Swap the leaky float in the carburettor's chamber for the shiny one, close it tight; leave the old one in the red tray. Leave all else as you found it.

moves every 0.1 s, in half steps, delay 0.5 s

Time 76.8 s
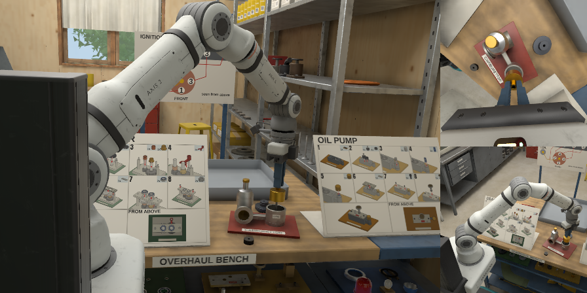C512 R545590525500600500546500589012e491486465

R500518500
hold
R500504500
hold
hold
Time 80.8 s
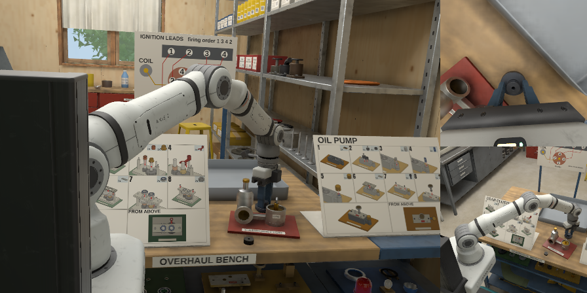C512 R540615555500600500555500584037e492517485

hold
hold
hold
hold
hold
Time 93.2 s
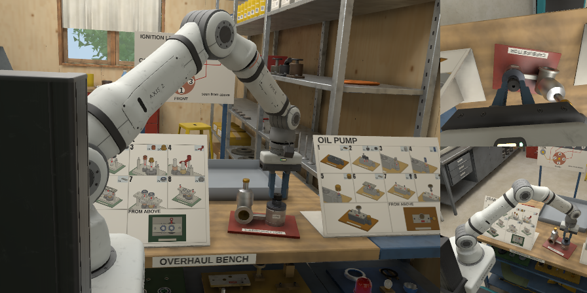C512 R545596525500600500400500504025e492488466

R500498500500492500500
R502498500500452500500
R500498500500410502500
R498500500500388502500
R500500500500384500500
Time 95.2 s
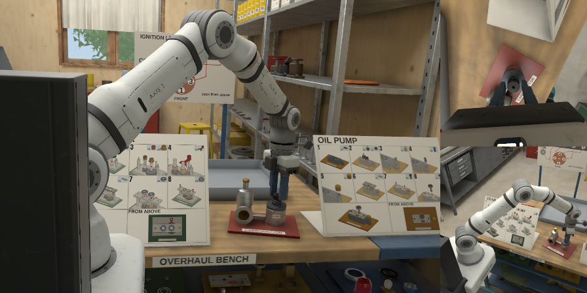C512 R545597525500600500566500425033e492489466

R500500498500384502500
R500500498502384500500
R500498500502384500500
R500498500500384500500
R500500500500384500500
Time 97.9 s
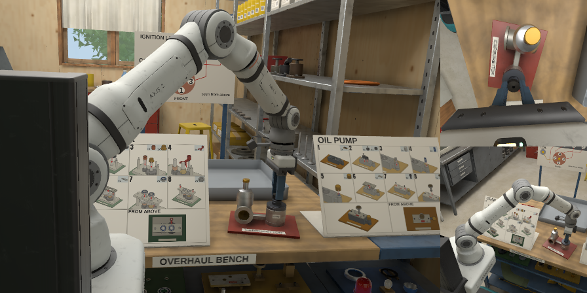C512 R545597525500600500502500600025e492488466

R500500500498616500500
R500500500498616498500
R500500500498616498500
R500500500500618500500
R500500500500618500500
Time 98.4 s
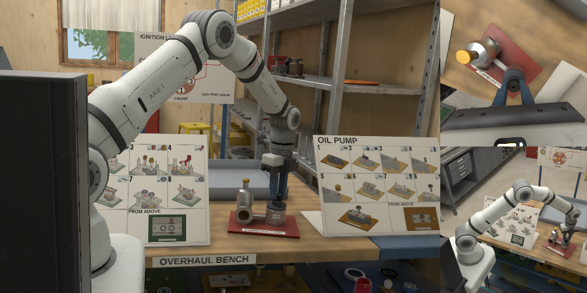C512 R545597525500600500587500548025e492488466

R500500500500616498500
R500500500500616498500
R500500500500616498500
R500500500500616500500
R500500500498616500500
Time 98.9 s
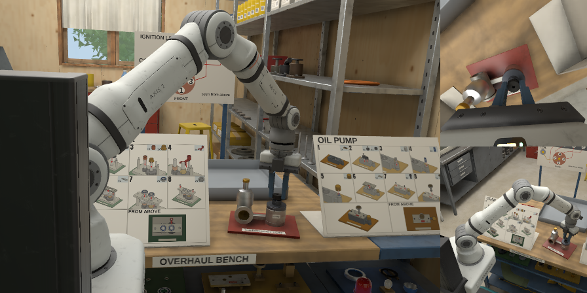C512 R545597525500600500586500449025e492489466

R500500500498618500500
R500500500500618500500
R500500500500616498500
R500500500498616498500
R500500500498616500500
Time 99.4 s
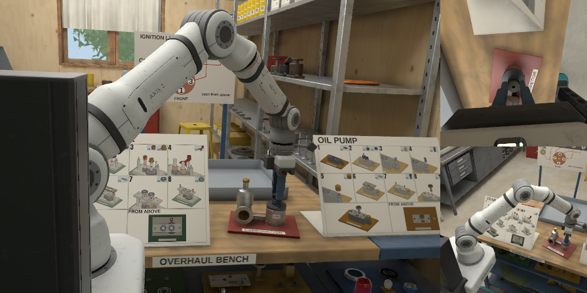C512 R545597525500600500499500400025e492489466

R500500500500616500500
R500500500500616500500
R500500500500618500500
R500500500500610498510
R500500500500570500508
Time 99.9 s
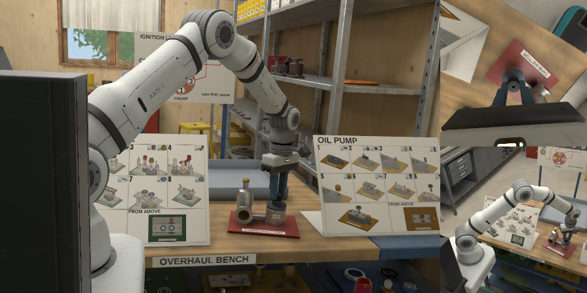C512 R545597525500600500413500451025e492489466

R500500500500528500500
hold
R500498500500492500500
R500498500500452500500
R500500500500410500500
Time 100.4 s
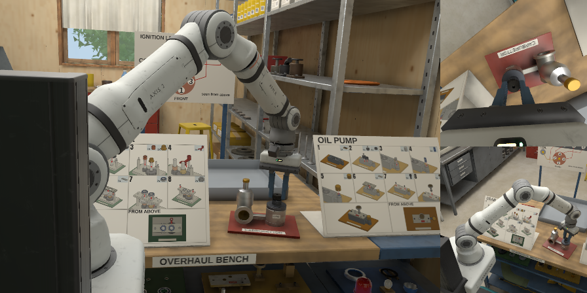C512 R545597525500600500411500546029e492489466

R500500500500388500500
R500500500500384500500
R500500500500384500500
R500500500500384502500
R500498500500384502500
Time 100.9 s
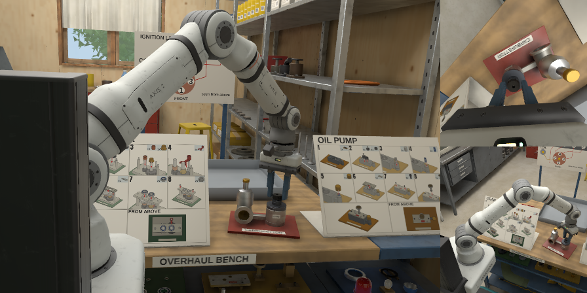C512 R545597525500600500405500531033e492489466

R500500498500384500500
R500500498500384500500
R500500500500382502500
R500500500500382502500
R500500500500384502500
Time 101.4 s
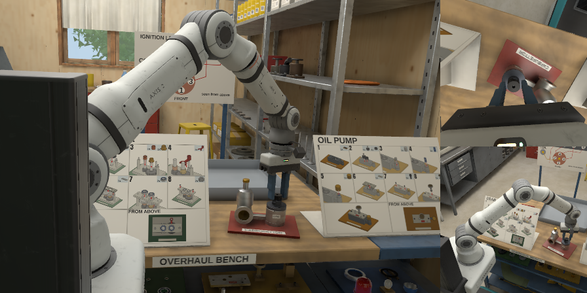C512 R545597525500600500425500434033e492489467

R500498500502384500500
R500498500502384500500
R500500500500384500500
R500500500500384500500
R500500500500384502500
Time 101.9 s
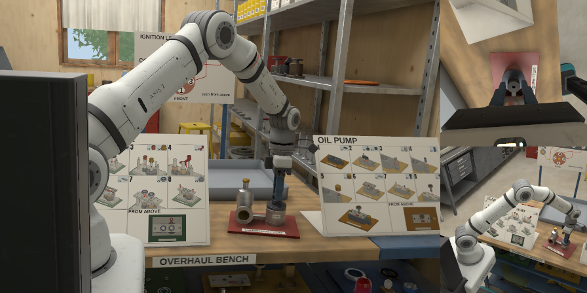C512 R545597525500600500520500402033e492489466

R500498498500384502500
R500500500500384500500
R500500500500382500500
R500500500500382500500
R500498500500384500500
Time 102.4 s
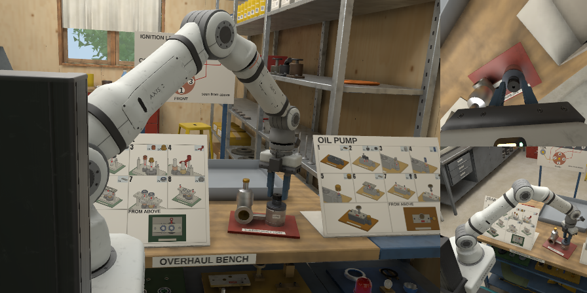C512 R545597525500600500595500468033e492489466

R500498500502384500500
R500500500500384500500
R500500500500384502500
R500500500500384502500
R500500500502384500500
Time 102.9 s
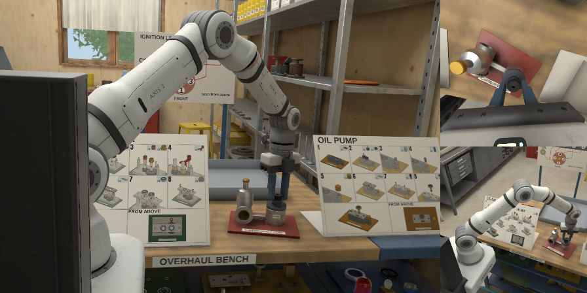C512 R545597525500600500575500566033e492489466

R500500498502390500500
R500498500500430500500
R500500500500472500500
hold
R500500500500500500488
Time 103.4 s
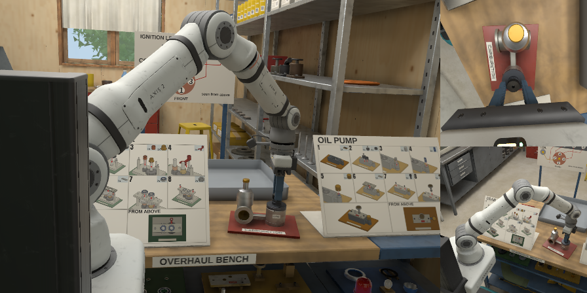C512 R545597525500600500481500598033e492489466

hold
hold
hold
hold
hold
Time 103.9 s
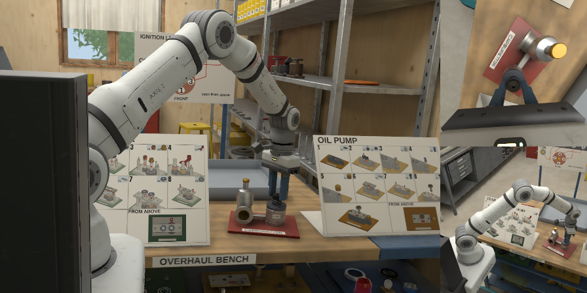C512 R545597525500600500442500582033e492489466

R500500500500546500500
R500500500500594500500
R500500500500616500500
R500500500500616500500
R500500500500616500500
R500500500498616500500
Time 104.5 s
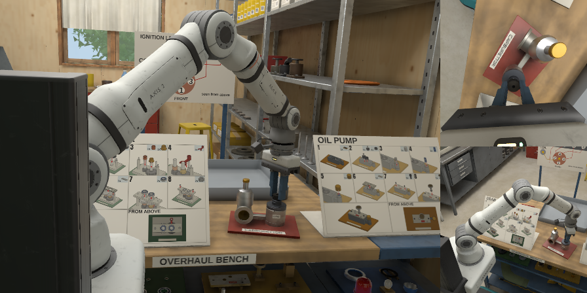C512 R545597525500600500452500588025e492489466

R500500500498616500500
R500500500498616498500
R500500500498618498500
R500500500500618500500
R500500500500616500500
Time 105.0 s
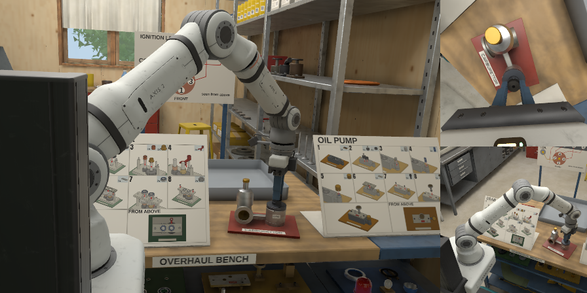C512 R545597525500600500551500586025e492489466

R500500500500616500500
R500500500500616500500
R500500500500616498500
R502500500500616498500
R502500500498618500500
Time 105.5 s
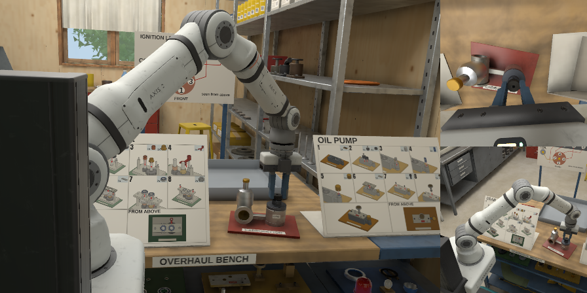C512 R545597525500600500600500499025e492489466

R502500500498618500500
R502500500498616498500
R502500500500616498500
R502500500500616498500
R502500500498616498500
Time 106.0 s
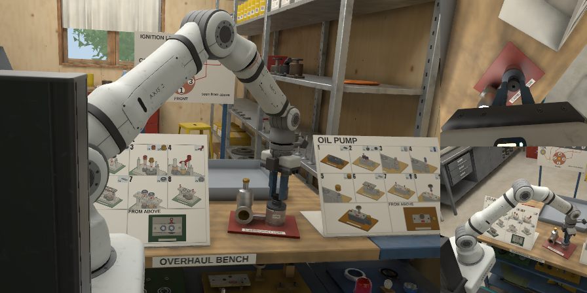C512 R545597525500600500549500413025e492489466

R502500500498618498500
R502500500500618498500
R502500498500616498500
R502500498500616498500
R500500498500616498500
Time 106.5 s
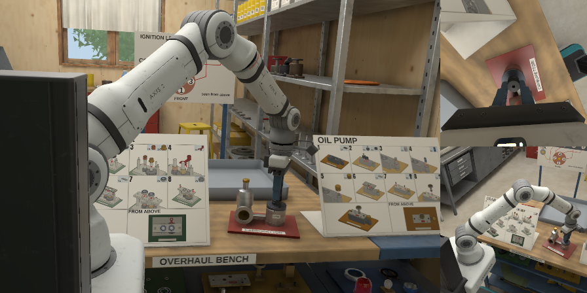C512 R545597525500600500450500414025e492489466

R500500498500616498500
R500500498498610498510
R500500498498572500508
hold
hold
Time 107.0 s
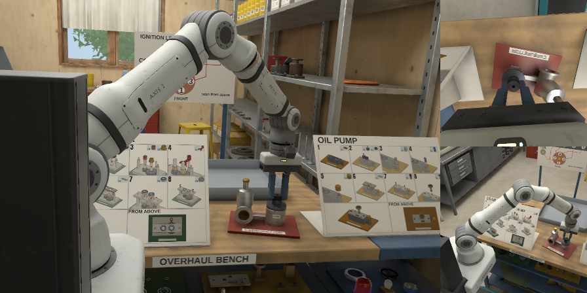C512 R545597525500600500400500500025e492489466

R500498500500492498500
R500498502500454500500
R500500500500412500500
R500502500500388500500
R500500500502384500500
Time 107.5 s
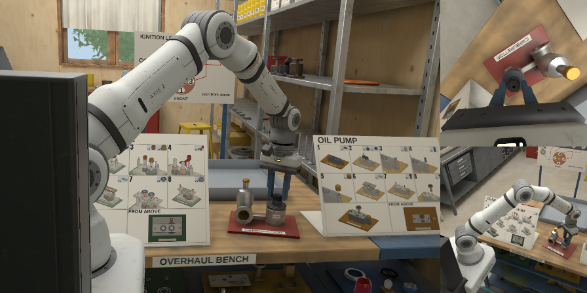C512 R545597525499600500414500551033e492489466

R500498500500382502500
R500498498500382502500
R500500500500384502500
R500500500500384500500
R500500500500384500500
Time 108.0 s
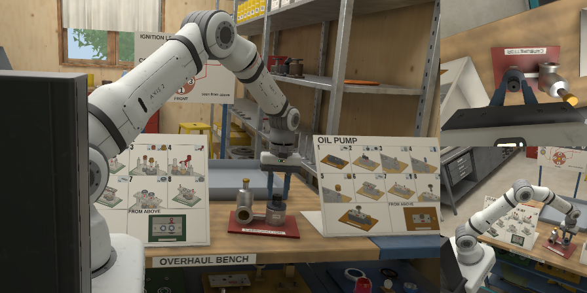C512 R545597525500600500402500480033e492489466

R500500500500384502500
R500500500500384502500
R500500500500384502500
R500498500502384500500
R500498500502382500500
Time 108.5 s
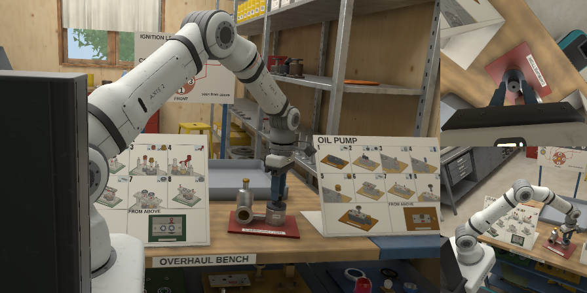C512 R545597525500600500468500405033e492489467

R500500498500382500500
R500500500500384500500
R498500500500384502500
R500500500500384502500
R500500500500384500500
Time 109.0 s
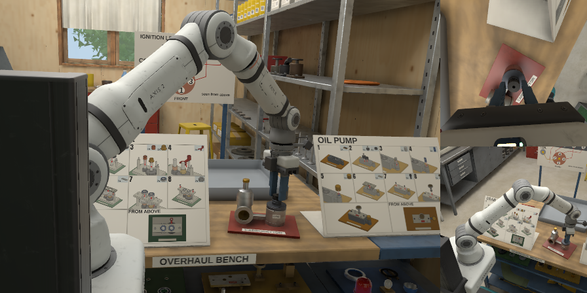C512 R545597525500600501566500425033e492488466

R500500500500384500500
R500498500500384500500
R500500500500384500500
R500500500500382500500
R500500500500382500500
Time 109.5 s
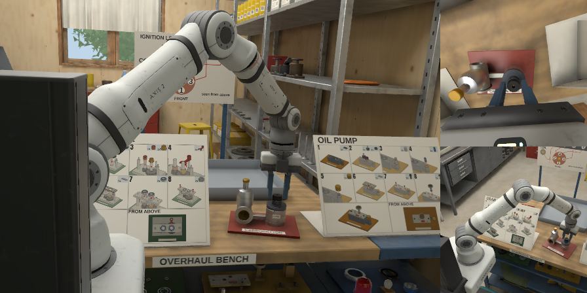C512 R545597525500600500598500519033e492489466

R500498500502384502500
R500500498500384502500
R500500498500384500500
R500500500500392500500
R500498500502430500500
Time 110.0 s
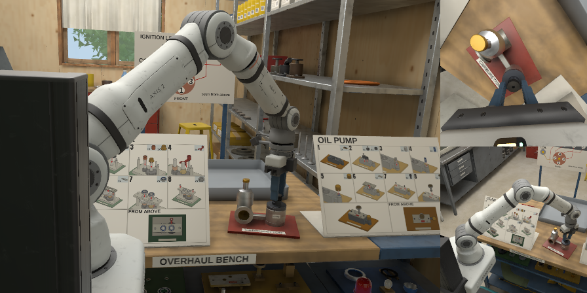C512 R545597525500600500532500595033e492489467

R500500500500472500500
hold
R500500500500500500488
hold
hold
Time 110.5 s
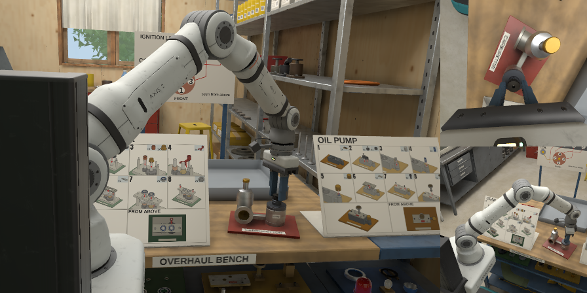C512 R545597525500600500445500583033e492489466

hold
hold
hold
hold
hold
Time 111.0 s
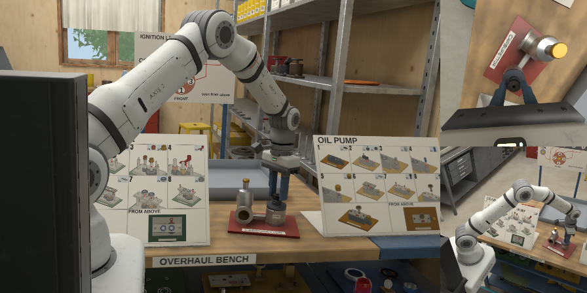C512 R545597525500600500443500582026e492489466

R500500500500546500500
R500500500500592500500
R500500500500616500500
R500500500500616500500
R500500500500616500500
R500500500498616500500
R500500500498618500500
R500500500498618500500
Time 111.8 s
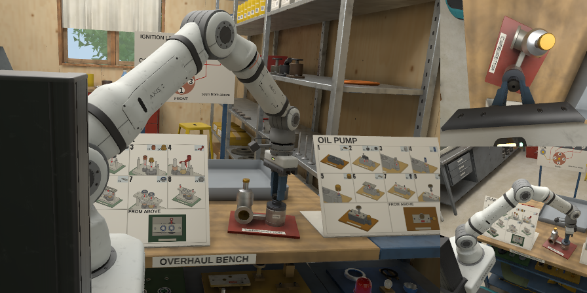C512 R545597525500600500481500598025e492489466

R500500500500616500500
R500500500500616498500
R500500500498616498500
R500500500498616500500
R500500500500616500500
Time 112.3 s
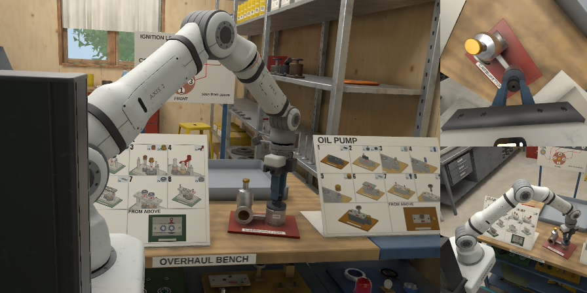C512 R545597525500600500575500566025e492489466

R500500500500618498500
R500500500500618498500
R500500500500616498500
R500500500500616500500
R502500500498616500500
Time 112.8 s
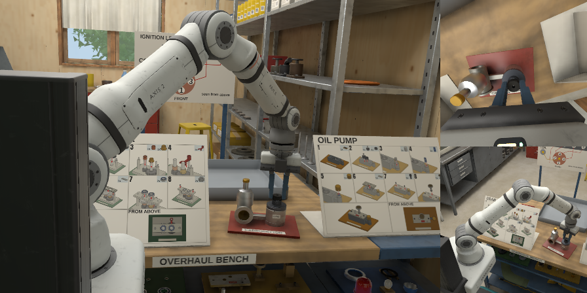C512 R545597525500600500595500468025e492489466

R502500500498616500500
R502500500498618498500
R502500500500618498500
R502500500500616498500
R500500500500616498500
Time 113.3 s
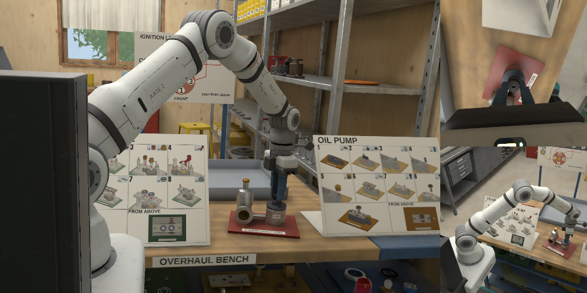C512 R545597525500600500520500402025e492489466

R500500500500616498500
R500500500500616498500
R500500500500618500500
R500500500500618500500
R500500500498610498510
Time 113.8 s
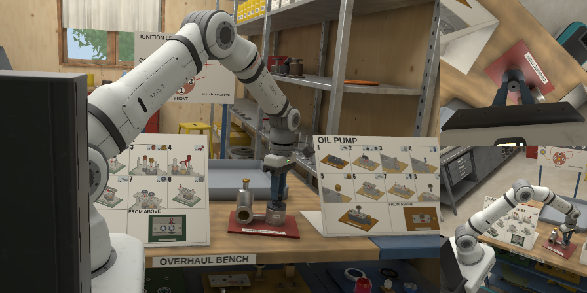C512 R545597525500600500425500433025e492489466

R500500500498570500508
R500500500500528500500
hold
R500498500500492500500
R500498500500452500500
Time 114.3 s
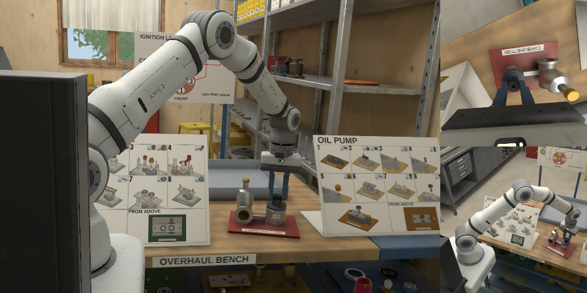C512 R545597525500600500405500531025e492489466

R500500500500410500500
R500500498500388500500
R500500498500384500500
R500500500500384502500
R500500500500384502500
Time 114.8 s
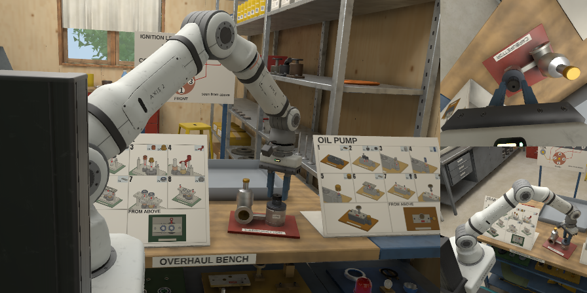C512 R545597525500600500411500546033e492489467

R500500500500384502500
R500500500502382500500
R500500500502382500500
R500498500500384500500
R500498500500384502500
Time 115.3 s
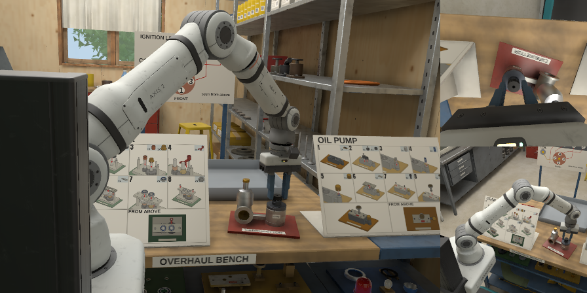C512 R545597525500600500413500451033e492489467

R500500500500384502500
R500502498500384500500
R500500500500384500500
R500498500500384500500
R500500500500384502500
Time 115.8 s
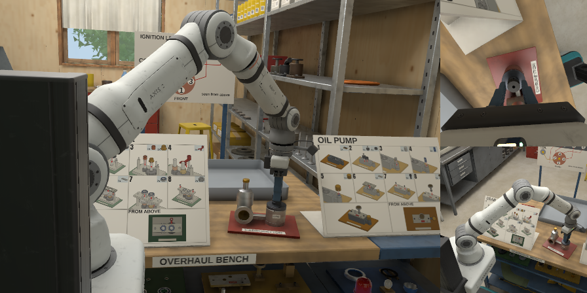C512 R545597525500600500499500400033e492489466

R500500500500382502500
R500500500500382500500
R500498500500384500500
R500498500500384500500
R500500500500384500500
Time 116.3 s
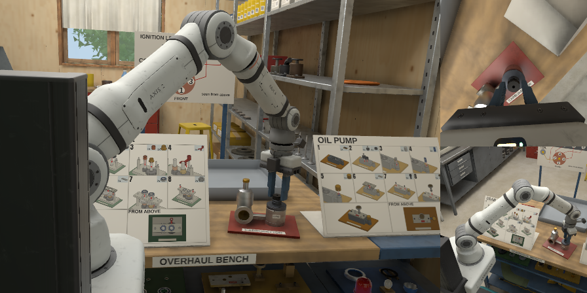C512 R545597525500600500586500449033e492489467

R500500500500384502500
R500500500500384502500
R500500500502384500500
R500500500502384500500
R500498498500384500500
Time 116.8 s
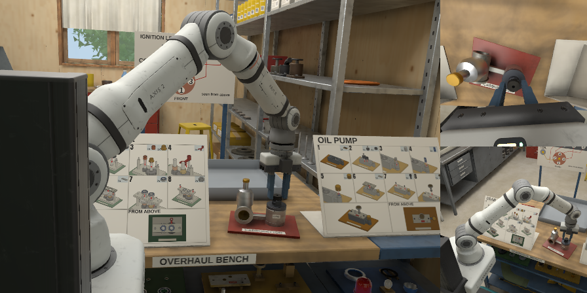C512 R545597525500600500587500549033e492489467

R500500500500382502500
R500500500500390502500
R500500500500430500500
hold
R500500500500496500500
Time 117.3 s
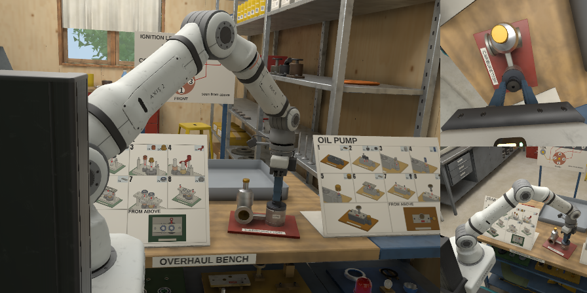C512 R545597525500600500502500600033e492489467

R500500500500500500484
hold
hold
hold
hold
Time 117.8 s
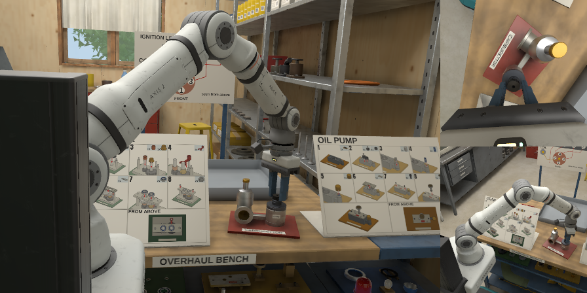C512 R545597525500600500443500582033e492489467

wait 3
R500498500500546500500
R500498500500592500500
R500498500500614500500
R500498500500616498500
R500498500500616498500
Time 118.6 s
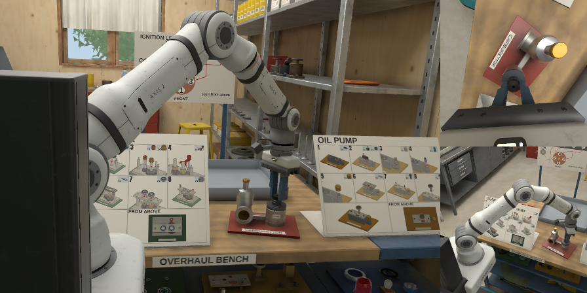C512 R545597525500600500443500582025e492489467

R500498500500616498500
R500498500500616500500
R500498500500618500500
R500498500500618498500
R500498500500616498500
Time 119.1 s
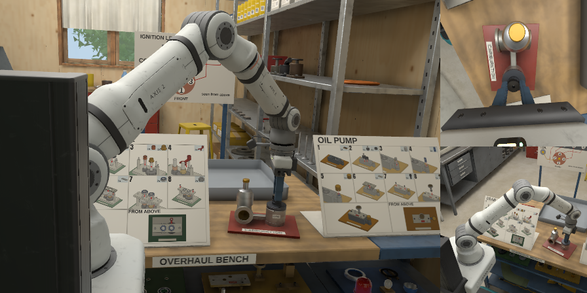C512 R545597525500600500522500597025e492489467

R500498502500616500500
R500498502500616500500
R500498502500616500500
R500498502500616500500
R500498500498616498500
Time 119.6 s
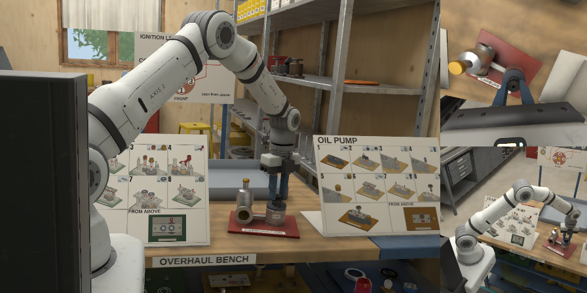C512 R545597525500600500596500530025e492489466

R500498500498618498500
R502498500500618498500
R502500500500612498500
R500500500500472500500
hold
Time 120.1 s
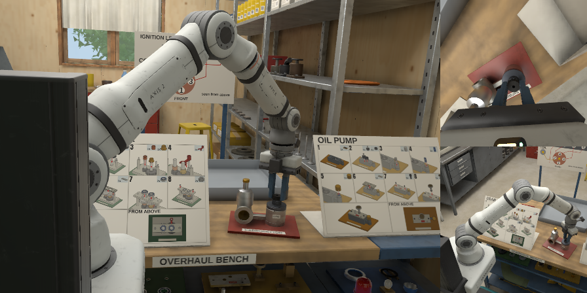C512 R545597525500600500574500433025e492489467

hold
hold
hold
R498500498500542500500
R498500498500580500500
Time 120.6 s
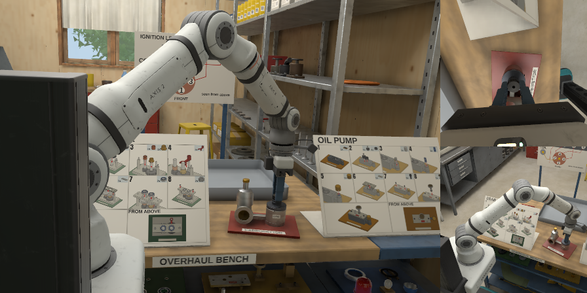C512 R545597525500600500532500405025e492489467

R498500500500588500500
R500500500498570500500
R500500500498542500500
R500500500500518500500
hold
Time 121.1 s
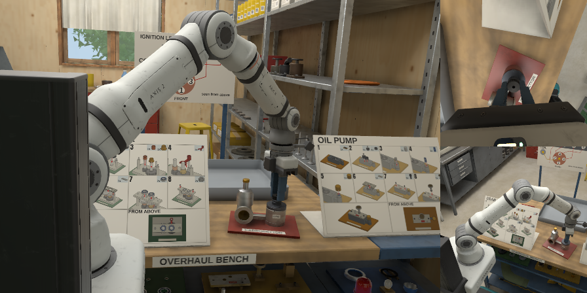C512 R545597525500600500525500403025e492489466

hold
R500500498500500500516
R498496498
R498476498
R498452500
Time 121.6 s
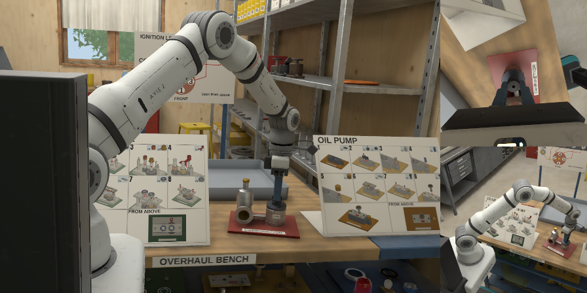C512 R545598525500600500485500401025e492489467

R498430498
R496418496500500500538
R493414489
R489418483
R487436483
R489456487
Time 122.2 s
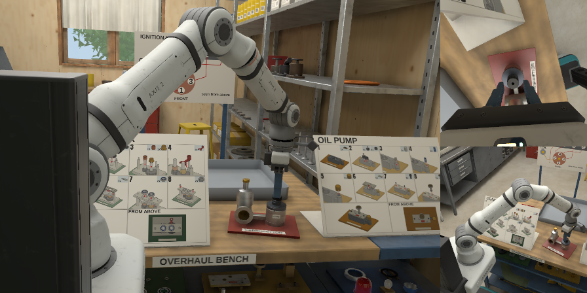C512 R545591525500600500485500401041e490485464

R492478493
hold
hold
hold
hold
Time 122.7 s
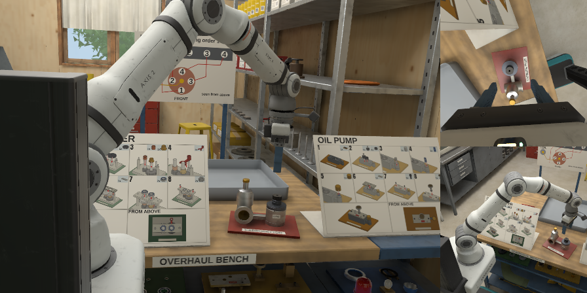C512 R542572521500600500485500401079e484476458

hold
hold
hold
hold
hold
